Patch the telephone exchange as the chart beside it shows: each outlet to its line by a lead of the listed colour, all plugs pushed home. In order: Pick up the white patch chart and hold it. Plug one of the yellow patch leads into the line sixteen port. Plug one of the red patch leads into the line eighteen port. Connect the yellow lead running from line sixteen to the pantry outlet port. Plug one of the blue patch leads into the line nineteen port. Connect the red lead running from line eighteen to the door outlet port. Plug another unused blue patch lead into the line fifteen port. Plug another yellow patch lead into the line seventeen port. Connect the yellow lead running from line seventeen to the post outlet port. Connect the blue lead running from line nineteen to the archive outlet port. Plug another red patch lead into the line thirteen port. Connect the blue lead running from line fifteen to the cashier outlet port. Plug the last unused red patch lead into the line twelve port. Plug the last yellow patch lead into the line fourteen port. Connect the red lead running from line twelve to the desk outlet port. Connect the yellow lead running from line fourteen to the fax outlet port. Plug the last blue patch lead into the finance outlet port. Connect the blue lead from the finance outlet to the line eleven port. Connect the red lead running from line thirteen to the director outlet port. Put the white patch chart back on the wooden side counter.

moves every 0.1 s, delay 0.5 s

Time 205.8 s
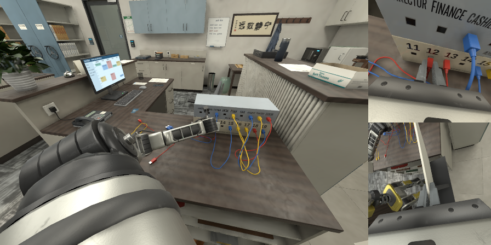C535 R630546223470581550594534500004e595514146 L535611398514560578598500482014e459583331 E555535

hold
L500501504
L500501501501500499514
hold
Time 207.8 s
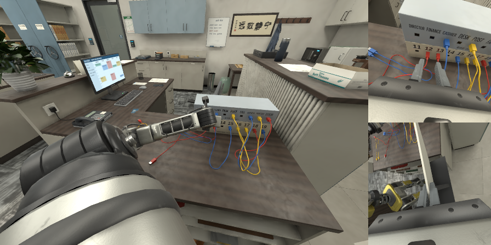C535 R630546223470581550594535500004e595514146 L533592381524562574595500469028e451578333 E555535

L506499480497530504500
L504499479497529505500
L502499480497529506500
L500499480498529506500
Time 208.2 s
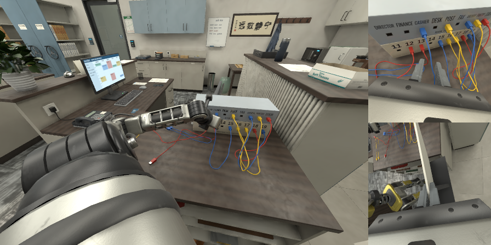C535 R630546222470581550594535500004e595514146 L538591374547568556576500435028e442568335 E555535

L498499480499529505500
L496499480499530506500
L495499481500530506500
L493499482501530506500
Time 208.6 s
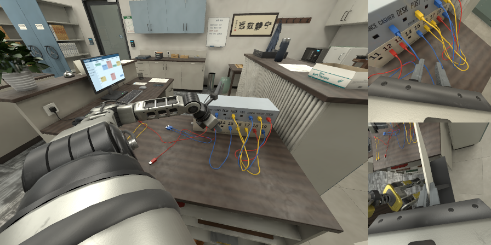C535 R630546222470581550594535500004e595514146 L541590364562575524535501406028e436557338 E555535

L491499484501529506500
L490498486502529505500
L489498486503529505500
L488498487503529505500
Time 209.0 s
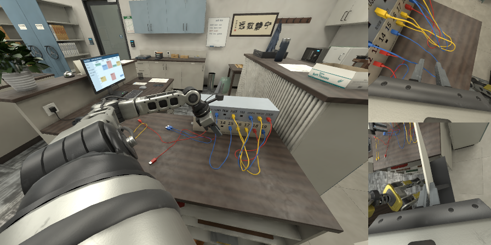C535 R630546222470581550594535500004e595514146 L540590355559581495491500400028e438554339 E555535

L487497489504529505500
L488497491504528504500
L489497493504525503500
L491497495503519502500
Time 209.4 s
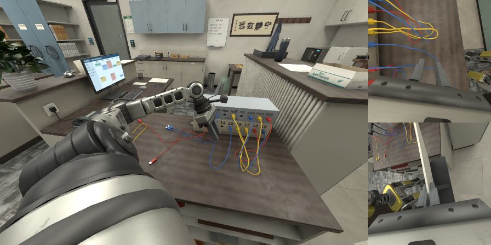C535 R630546222470581550594535500004e595514146 L536589349545585473449500414028e444557341 E555535

L494497497502512501500
L497499498501505501500
hold
L500500500500500500500
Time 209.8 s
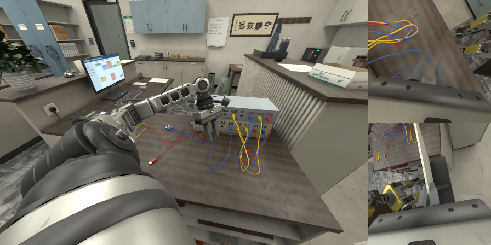C535 R630546222470581550594535500004e595514146 L531588344525589463417500444028e450559343 E555535

hold
B500500501
B500500511
B500500527
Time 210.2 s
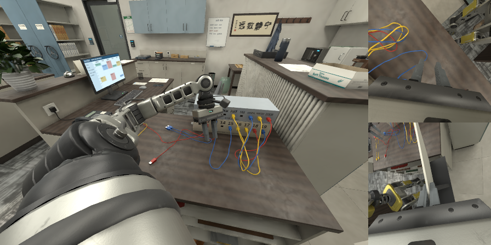C535 R630546222470581550594535500004e595514146 L529587343518591462410500457028e453559344 E555535

R499498501 L499500501 B500500544
R499498502 B500500555
B500500559
L499500500 B500500555
B500500544
B500500527
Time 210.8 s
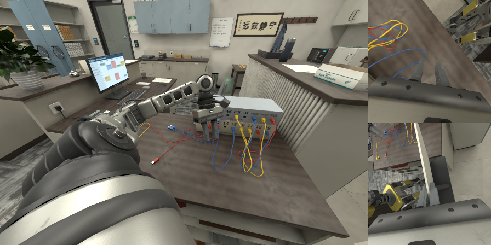C535 R630546222470581550594535500004e595514146 L529587343518591462410500457028e453559344 E555535

B500500510
R500499497 L501500499
hold
hold
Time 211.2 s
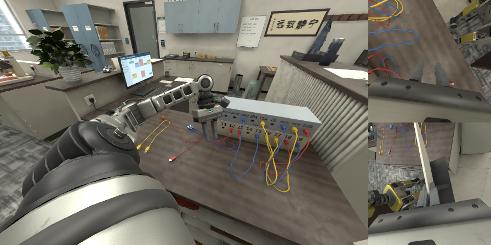C535 R630546223470581550594535500004e595514146 L529587343518591462410500457028e453559343 E555535

hold
L494502502499501500500
L486505504498503499500
L474509508496507498500
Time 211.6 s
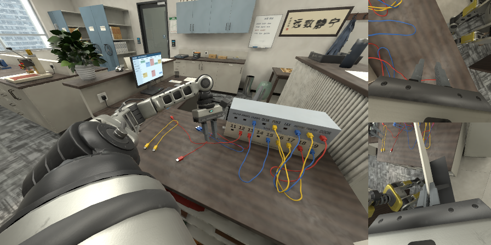C535 R630546223470581550594535500004e595514146 L529587343518591462410500457028e453559344 E555535

L464512511495510498500
L460512511493513498500
L459511509492515498500
L458512510491515498500
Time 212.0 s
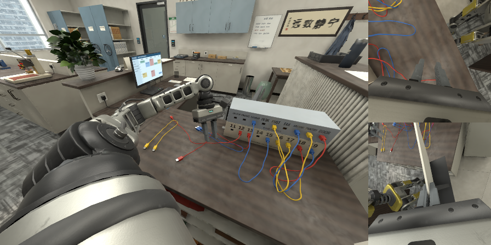C535 R630546222470581550594535500004e595514146 L528587343518591461409500458028e452559343 E555535

L456512511491515499500
L455512512492514499500
L454513514493512499500
L455516516496507500500
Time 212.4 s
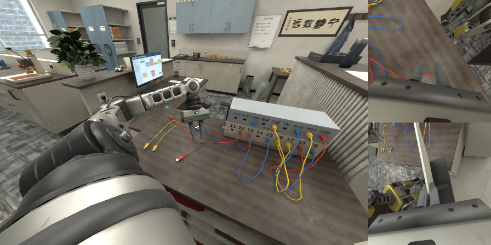C535 R630546222470581550594534500004e595514146 L514592347514587452404500472028e442554341 E555535

L456518519499503501500
L457518520
L458518520500501500500
L462521519
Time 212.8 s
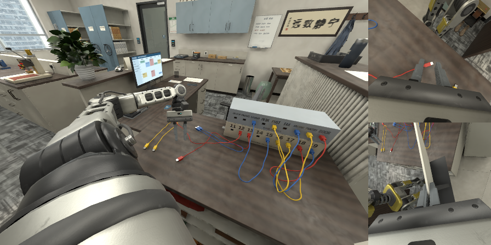C535 R630546222470581550594535500004e595514146 L495597352504579439400500493028e436549340 E555535

L468523515
L481520509
L493514503
L499509501
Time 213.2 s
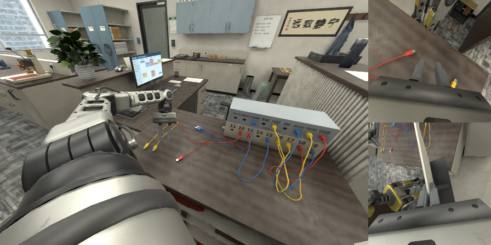C535 R630546222470581550594535500004e595514146 L475605360500576436400500500028e433545339 E555535

L500505501
L500502500
hold
hold
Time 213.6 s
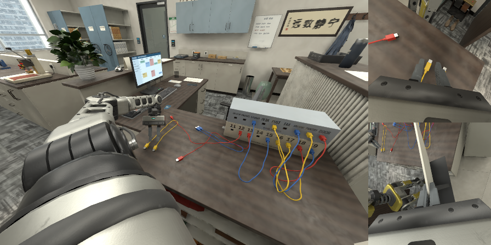C535 R630546222470582550594535500004e595514146 L462613367501576435400501500028e435550339 E555535

hold
hold
hold
hold
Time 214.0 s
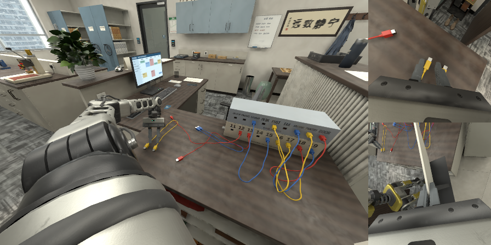C535 R630546222470581550594535500004e595514146 L461616367500576435400500500028e435552339 E555535

L500504500
L501509500500499500500
L502514499
L502517499500499500500
L501516500
L500511500
L500506500
L500503500500500500472
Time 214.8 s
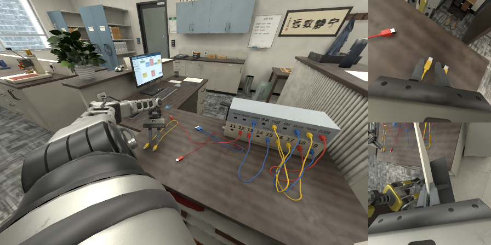C535 R630546222470581550594535500004e595514146 L461618367500576435400500500028e436554339 E555535

hold
hold
hold
L500500500
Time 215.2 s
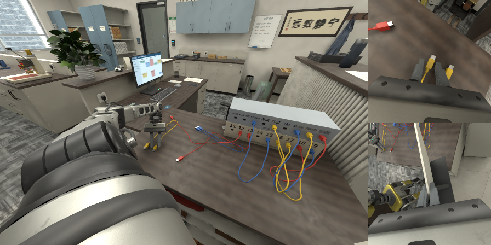C535 R630546222470582550594535500004e595514146 L462624367501576435400500499028e438558338 E555535

L500494500
L502485499
L511474495
L522468489
L533474483
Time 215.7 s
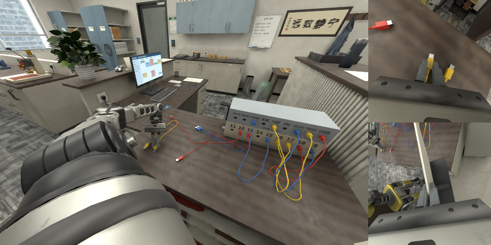C535 R630546222470581550594535500004e595514146 L462625367501576435400500499014e439559338 E555535

L542483479
L547488478499496500500e504503501
L549489479500491500500
L550491481500485499500
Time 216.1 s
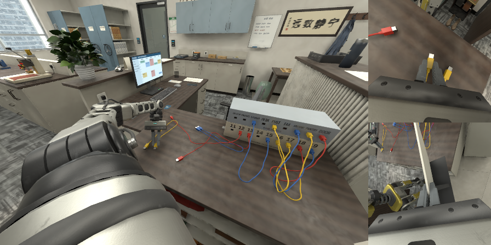C535 R630546222470582550594535500004e595514146 L464618366501576436400500499014e436554338 E555535

L550492482500481499500
L551493484500477499500
L551493486500475499500
L548494490499471499500
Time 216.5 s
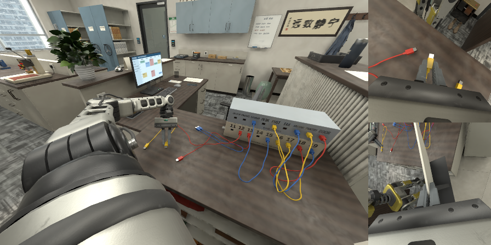C535 R630546222470581550594535500004e595514146 L479610358501577436400500498014e435551339 E555535

L546494495500468499500
L543495498500466499500
L541496500500466499500
L542496500501466500500
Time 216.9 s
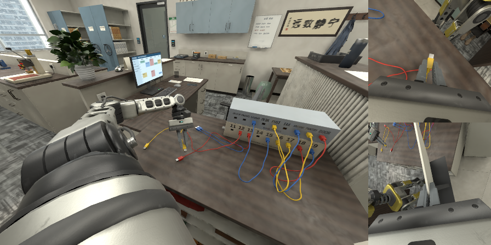C535 R630546222470582550594535500004e595514146 L504606349519577439404500470014e437554339 E555535

L543495500501466500500
L542494500500466499500
L540494500500466499500
L538494501501466499500
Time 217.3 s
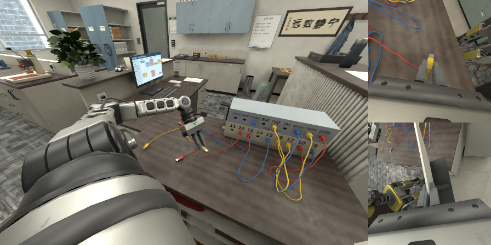C535 R630546222470581550594535500004e595514146 L524603345544577453428500431014e436554338 E555535

L536494501501466499500
L534494500500466499500
L533494500500466500500
L532494499500466500500
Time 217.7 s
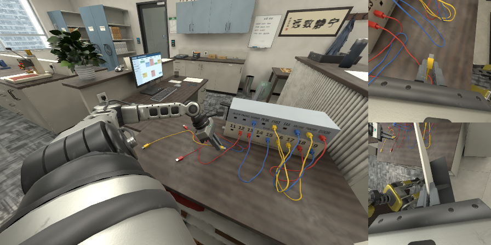C535 R630546222470581550594535500004e595514146 L542601345561577481471499404014e439557339 E555535

L530493497500466500500
L525494496500466500500
L523495497500467500500
L525497500501469500500
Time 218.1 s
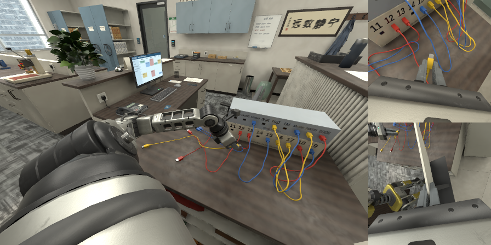C535 R630546222470582550594535500004e595514146 L559599345563577514521500402014e453570338 E555535

L528500505501473500500
L530507518500483499500
L530514530500493499500
L525518534
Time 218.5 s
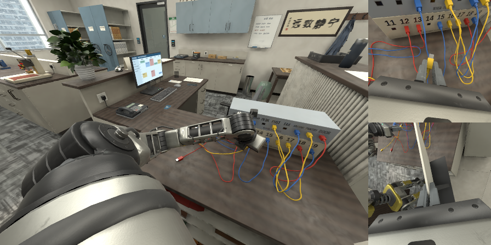C535 R630546222470582550594535500004e595514146 L572596344548577542567500425014e480582333 E555535

L519521531
L515524527
L512524524
L508520518
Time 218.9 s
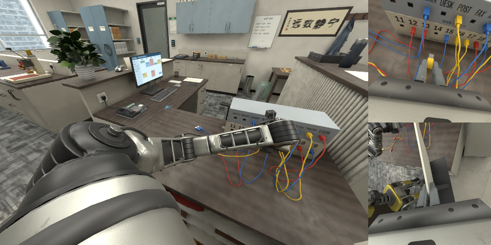C535 R630547222470581550594535500004e595514146 L584597347528577558590500456014e502581325 E555535

L504514512
L502508508
L501504504
L500501501500500500500
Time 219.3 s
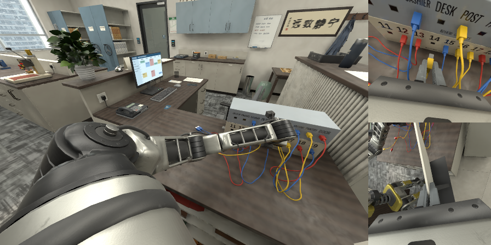C535 R630546222470581550594535500004e595514146 L594606360527577558591500458014e508578323 E555535

hold
hold
hold
hold
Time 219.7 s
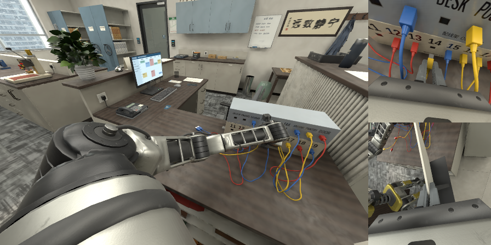C535 R630546222470581550594535500004e595514146 L596612366527576558591500458014e510577322 E555535

hold
hold
hold
L500500502
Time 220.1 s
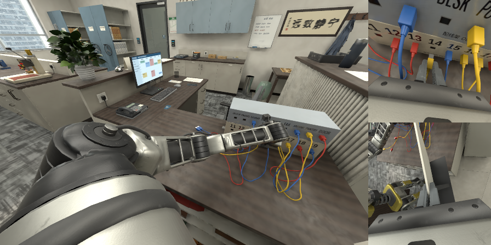C535 R630546222470581550594535500004e595514146 L596612366527576558591500458014e510577322 E555535

L501500503499500501500
L502499504498500501500
L502499504498500500500
L502500505498500500500
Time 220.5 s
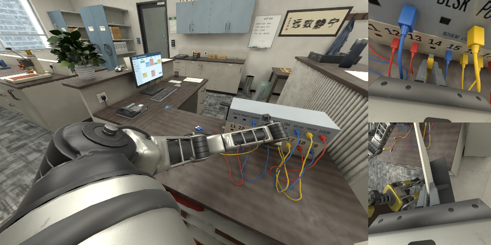C535 R630546222470581550594535500004e595514146 L596612366527576558591500458014e510577322 E555535

L502500505
L502499505
L502500505
L502500505
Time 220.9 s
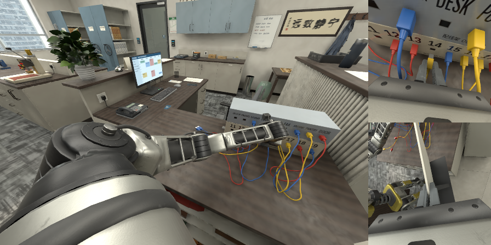C535 R630546222470581550594535500004e595514146 L597612367527578557591500458014e512576322 E555535

L502500505
L502501506
R500499500 L502500507
L503500507
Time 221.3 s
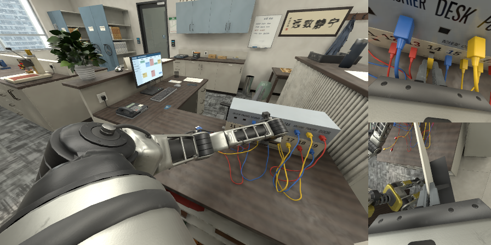C535 R630546222470581550594535500004e595514146 L598612369527579556591499458014e513574322 E555535

L503501508
L503501509
L504501511
L504501512
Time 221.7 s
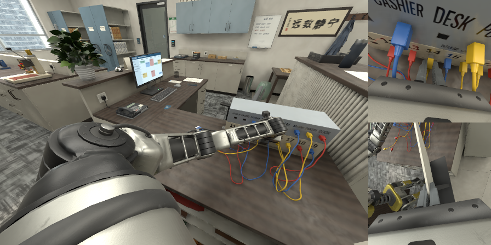C535 R630546222470581550594534500004e595514146 L599612371527579556591499458014e515573322 E555535

L503501509
hold
hold
hold
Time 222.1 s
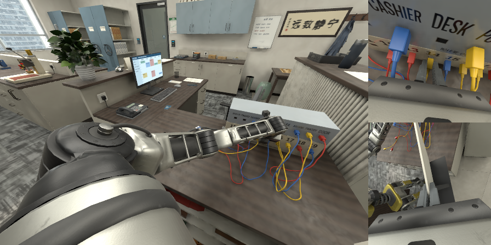C535 R631546222470581550594534500004e595514147 L600612372526579555591500458014e516572322 E555535

hold
L501501505
L500501502501500499514
hold
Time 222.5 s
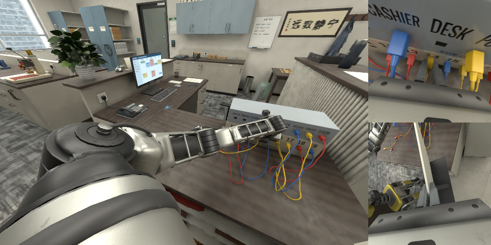C535 R631546222470581550594534500004e596514147 L600612373526579555591500458014e517571322 E555535

L499501501
hold
L499501500
L497496496e496500504
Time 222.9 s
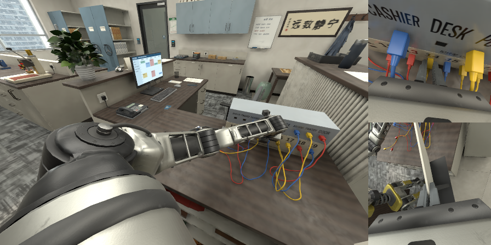C535 R630547222470581550594534500004e595514146 L600612373526579555591500458014e517571322 E555535

L495489492
L492479484
L488470477499499501500
L484463477498495501500
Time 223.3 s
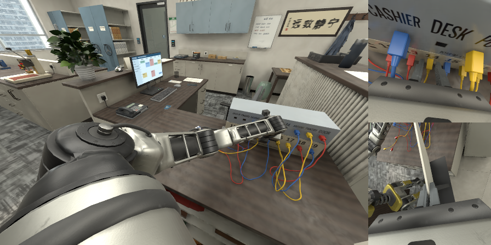C535 R630547222470581550594534500004e595514146 L600612373527579556591499458028e516571322 E555535

L480459481497492501500
L478459488496491502500
L477462494496492502500
L482472498498495501500
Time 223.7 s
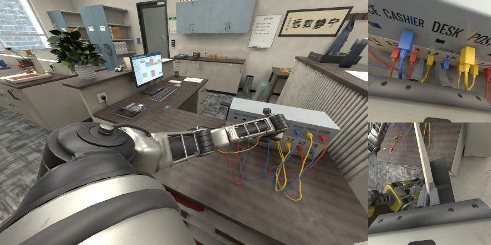C535 R630547222470581550594535500004e595514146 L598607369526579556591499458028e513573324 E555535

L489483500499497501500
L495492501
L498497500
hold
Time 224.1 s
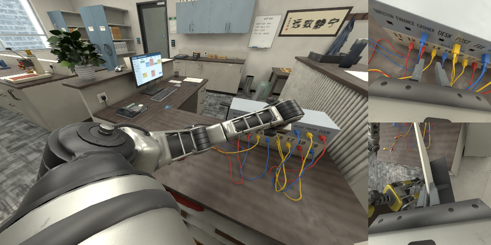C535 R630547222470581550594535500004e595514146 L589590361520581555594499467028e511571326 E555535

hold
Le498496504
Le495489511
Le492483515
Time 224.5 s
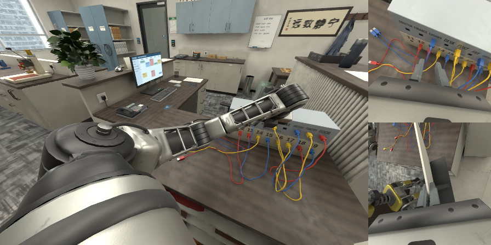C535 R630547222470581550594535500004e595514146 L584581360516583554596500472028e511569328 E555535

Le491480516
Le492478515
L500500500e493477514
Le493475513
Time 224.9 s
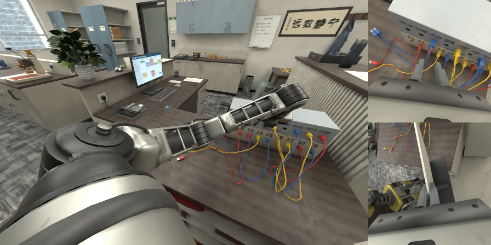C535 R630547222470581550594535500004e595514146 L584581360516583554596500472028e511568329 E555535

Le494475511
Le495475509
Le496476507
Le496473506
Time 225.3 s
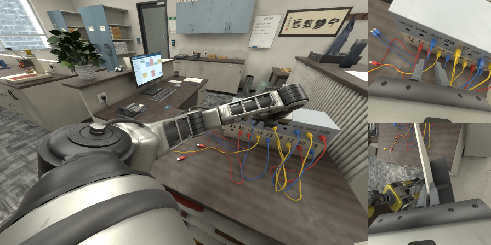C535 R630547222470581550594534500004e595514146 L584581360516583554596500472028e507560335 E555535

Le498474504
Le498473503
Re500500501 Le499473501
Le501474499
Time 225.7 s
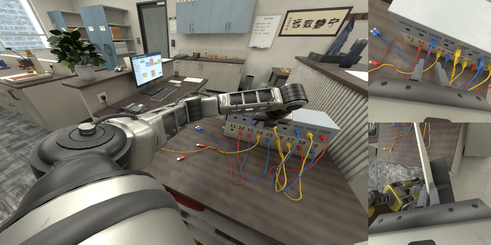C535 R630546222470581550594535500004e595514146 L584581360516583554596500472028e505549340 E555535

Le500473498
Le503474496
hold
hold
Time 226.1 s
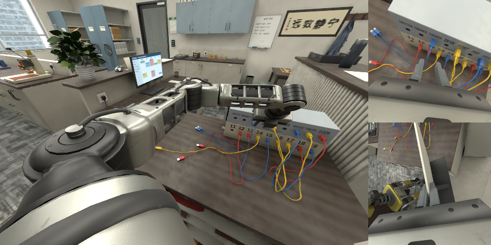C535 R630547222470582550594534500004e595514146 L584581360516583554596500472028e504537342 E555535

hold
L500499500
L500493500
L498486501500499500500
